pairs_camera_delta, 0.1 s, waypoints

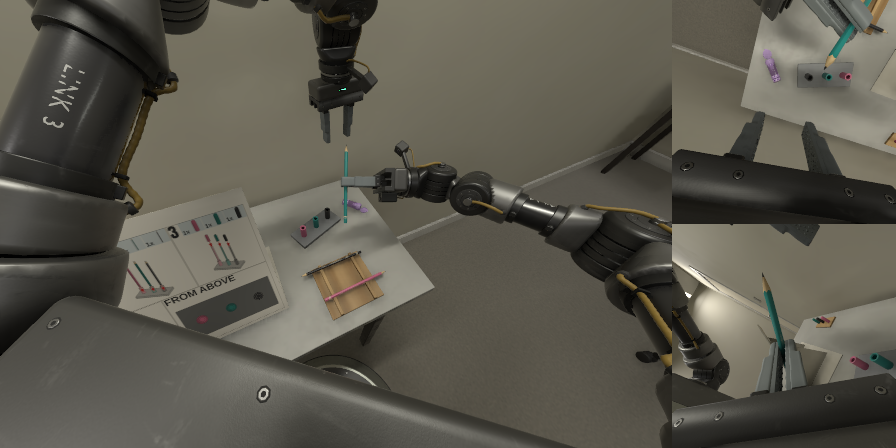R 23 -94 504, -100 0 -6, -6 -7 100, 6. L 2 -222 550, 1 63 78, -86 41 -32, 46. Base. Head 14 52. Camera 549, 0 -62 -78

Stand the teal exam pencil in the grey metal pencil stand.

R: position x=-53 y=-3 z=+33 rotation rx=+28.2 ry=+5.1 rz=+3.1 grip=-6 | L: position x=-1 y=+0 z=+0 | base forward=+0 left=+0 turn_left=+0.0 | head pan=-0.7 tilt=+0.0
